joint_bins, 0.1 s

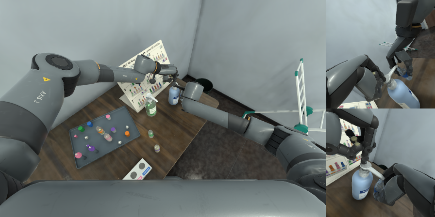R joints 32 41 -60 97 10 -67 104, 610 -122 125, 14 25 -96, 87 -50 0, 21, tips 17 26 123, 25 65 125, 6 63 124, -14 43 57. L joints 80 31 -112 61 17 24 73, 660 -62 190, 11 -29 -95, -32 89 -31, 0, tips 23 -44 81, 23 -47 124, 6 -44 75, -13 -40 67. Torso joints 736. Base. Head 0 57. Camera 117 1 728, 55 0 -84, 0 -100 0

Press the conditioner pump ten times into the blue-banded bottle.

128 128 128 128 128 128 128 17 128 128 128 128 128 128 128 128 128 128 128 128 128 128 128 129 128 128 128 0 128 128 128 128 128 128 128 128 128 128 128 128 128 128 128 128 128 128
